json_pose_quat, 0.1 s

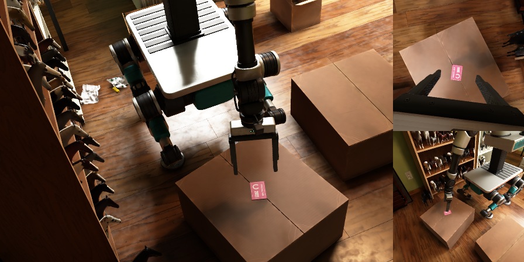R 594 -9 332, 23 -9 -97, -35 -94 0, 110. Camera 1454 -377 1494, -68 16 -72, 35 93 -12
{"arm": {"position": [0.594, -0.009, 0.332], "rotation": [0.023, 0.977, -0.175, 0.122], "gripper": 0.110}}

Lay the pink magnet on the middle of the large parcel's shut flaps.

{"arm": {"position": [0.593, -0.009, 0.338], "rotation": [0.024, 0.977, -0.175, 0.120]}}
